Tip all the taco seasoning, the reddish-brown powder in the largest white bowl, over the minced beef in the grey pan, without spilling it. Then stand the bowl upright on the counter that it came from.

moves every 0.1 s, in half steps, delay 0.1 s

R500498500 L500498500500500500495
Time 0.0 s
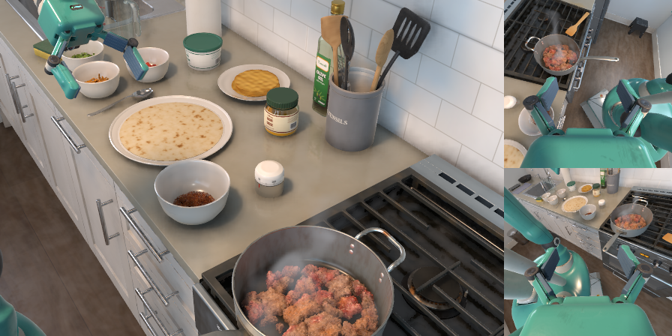C539 R446597306520539590595516472096e363576255 L456595410554557438431487428096e389570384

L498510506503498502500
L498530518507496504487
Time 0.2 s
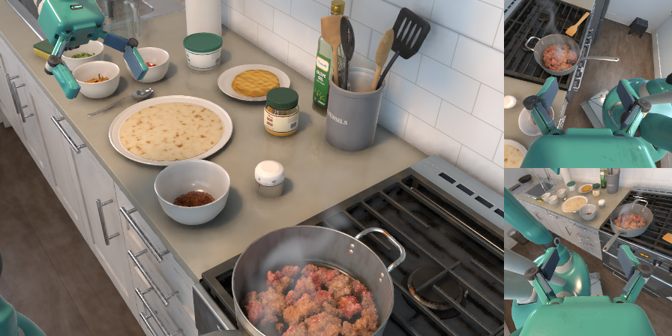C539 R446597306520539590595516472096e363576255 L456596410554558439432487428091e389570384

L498554532512492508500
L498574544517490511488
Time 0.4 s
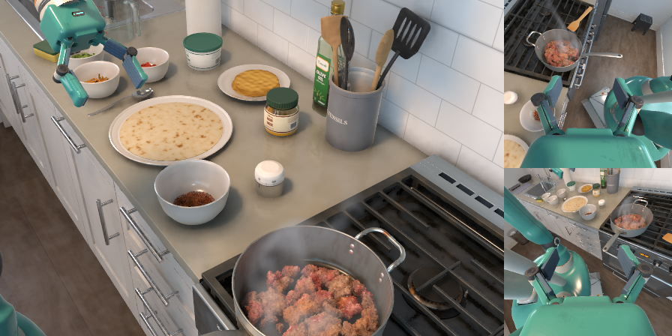C539 R446597306520539590595516472096e363576255 L456602413554562443434488426083e390570384

L497582548520488513500
L497584548523486512486
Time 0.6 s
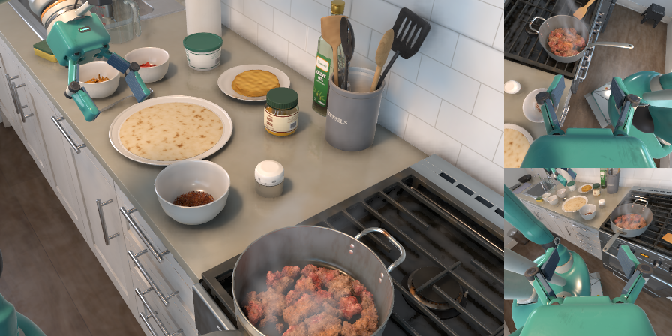C539 R446597306520539590595516472096e363576255 L455614420553570452439491421072e391570385

L498584547523486512500
L500584545522488514488
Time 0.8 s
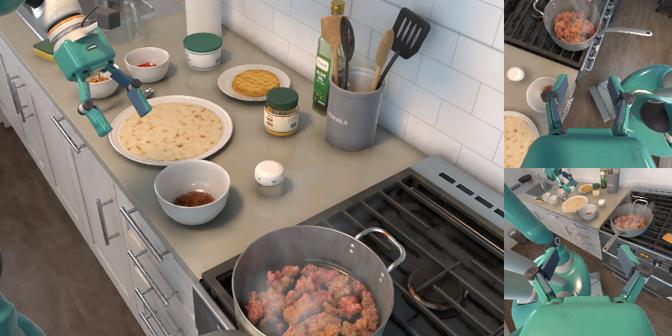C539 R446597306520539590595516472096e363576255 L455623425552576460444495418063e392570385

L502586544522486514500
L505588541524486515494
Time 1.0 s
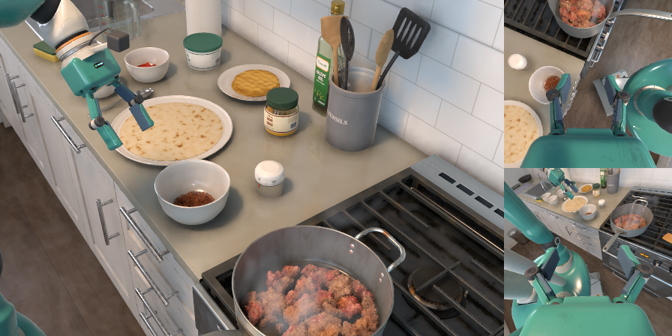C539 R446597306520539590595516472096e363576255 L456634430549581469448499415055e392570387

L507586538525486513500
L509586534525486513500
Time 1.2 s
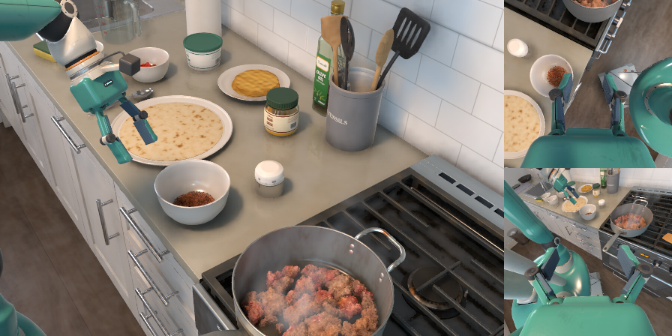C539 R446597306520539590595516472096e363576255 L456643434546586479452504412053e392570389

L514588530525484513500
L519590526526484515500
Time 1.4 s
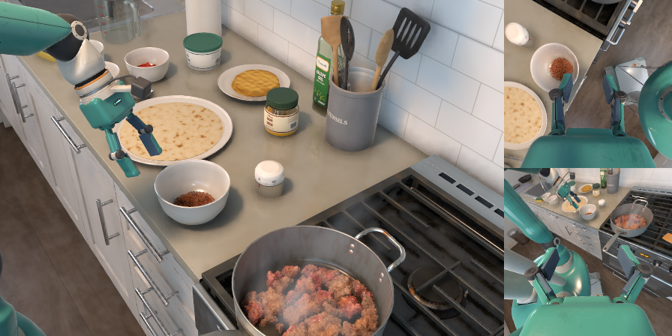C539 R446597306520539590595516472096e363576255 L458651437543589486456508411053e393570392

L519580519522486514500
L518562512518488512500
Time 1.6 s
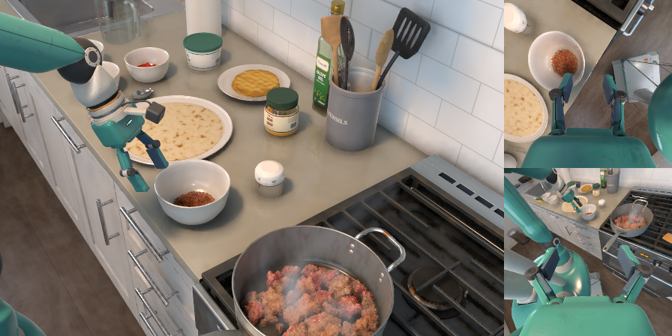C539 R446597306520539590595516472096e363576255 L460663439537593498461513409053e394571397

L514538504513492506500
L507514500506496502500
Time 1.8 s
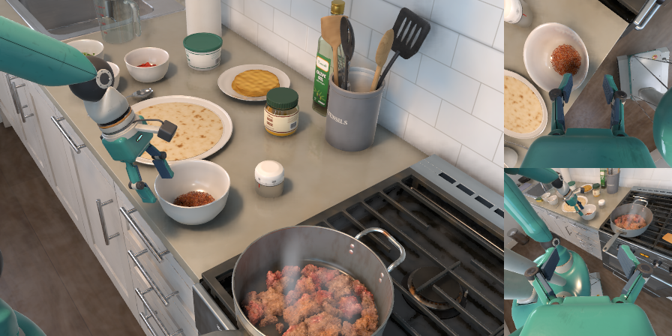C539 R446597306520539590595516472096e363576255 L461666440535594502462516409053e395571400

hold
hold
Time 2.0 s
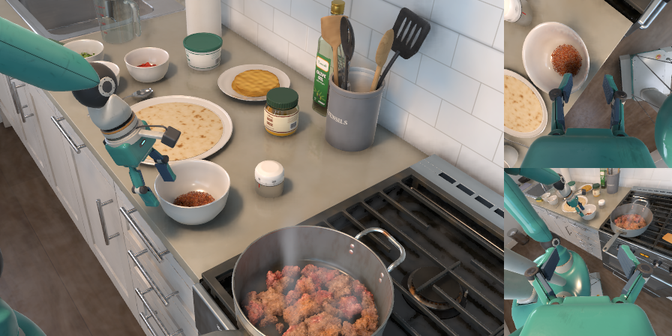C539 R446597306520539590595516472096e363576255 L462666440535594503463517409053e395571400

hold
hold
L498496499
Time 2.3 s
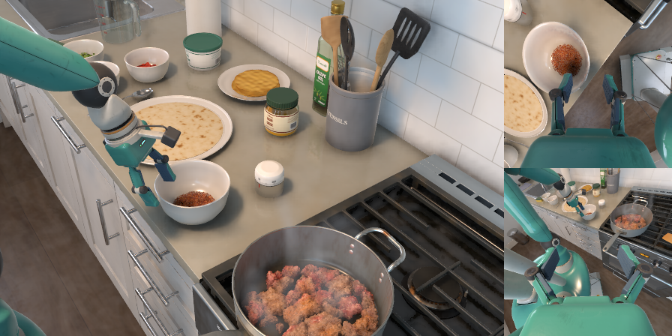C539 R446597306520539590595516472096e363576255 L462666440535594503463517409053e395571400

hold
L500496500
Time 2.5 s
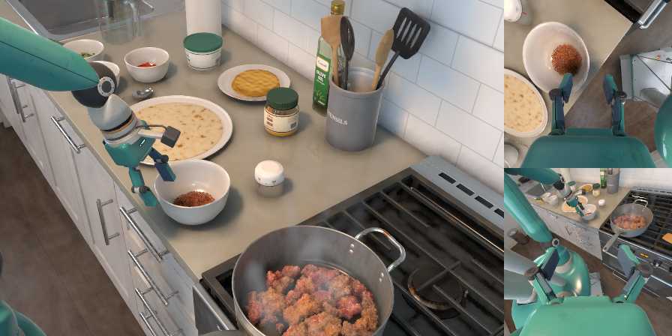C539 R446597306520539590595516472096e363576255 L461666440535594503463517409053e395571400

hold
hold
L500502500
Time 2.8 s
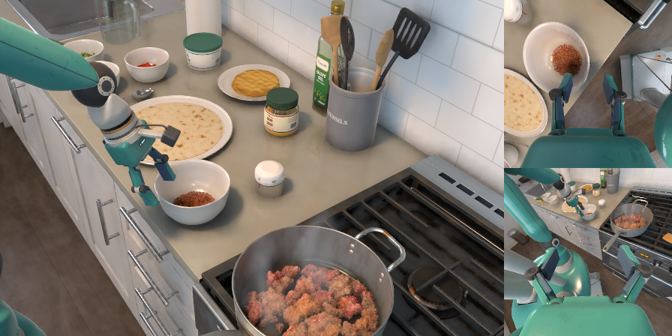C539 R446597306520539590595516472096e363576255 L462666440535594503463517409053e395571400

L506518499
L513536499
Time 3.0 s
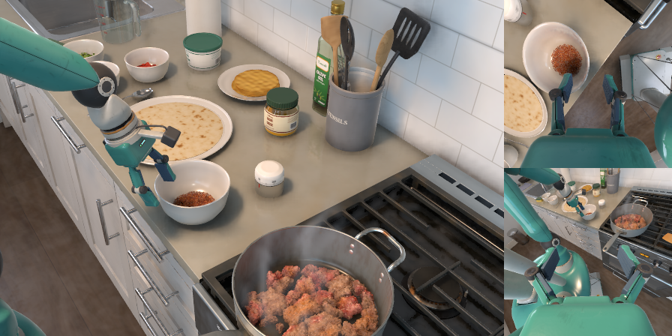C539 R446597306520539590595516472096e363576255 L462668440535594503463517409053e396572401

L520550499
L522556500
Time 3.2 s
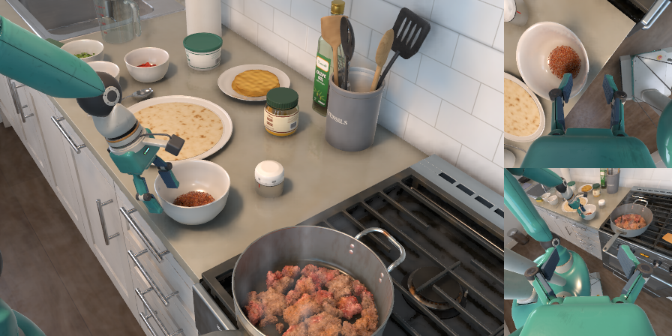C539 R446597306520539590595516472096e363576255 L465675439535594503463517409053e400573405

L519548500
L514536500
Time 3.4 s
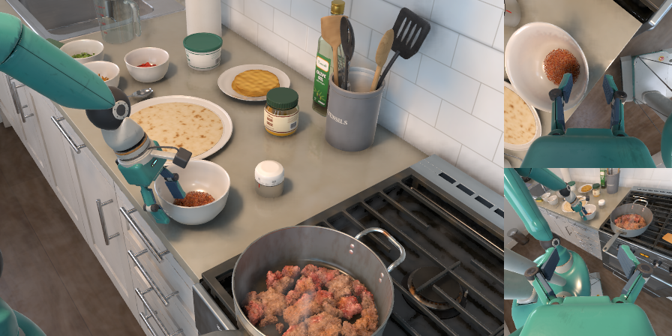C539 R446597306520539590595516472096e363576255 L467680440535594503463517409053e404574409

L509522501
L504512500
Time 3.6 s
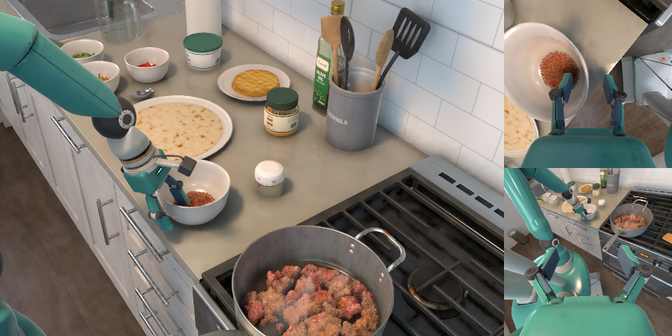C539 R446597306520539590595516472096e363576255 L468683440535594503463517409053e407575411

hold
hold
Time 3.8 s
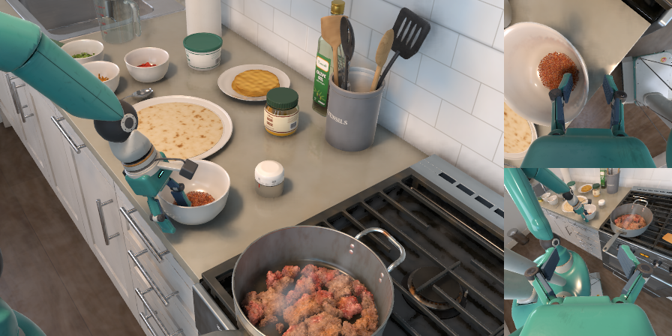C539 R446597306520539590595516472096e363576255 L468683440535594503463517409053e407575411

L500498500
L500498500500500500460
L500498500500500500460
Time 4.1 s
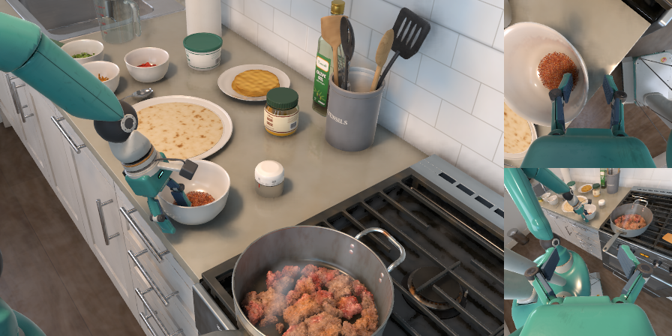C539 R446597306520539590595516472096e363576255 L468683440535594503463517409053e407575411

L500498500500500500460
L500498500500500500460
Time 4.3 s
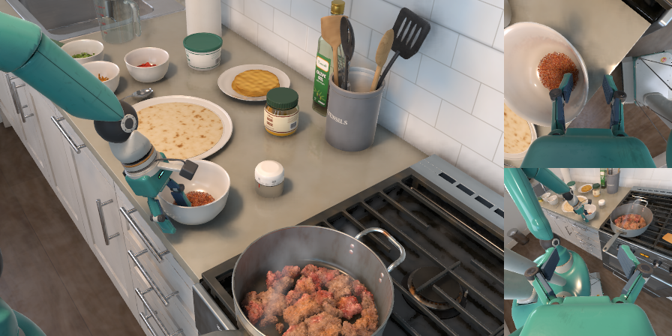C539 R446597306520539590595516472096e363576255 L468683440535594503463517409044e407575411

L500498500500500500462
hold
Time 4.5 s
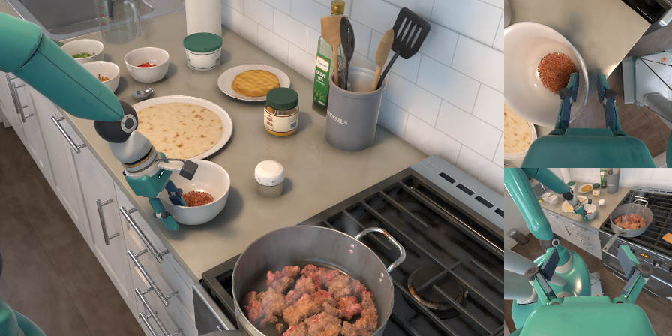C539 R446597306520539590595516472096e363576255 L468683440535594503463517409011e407575411

hold
hold
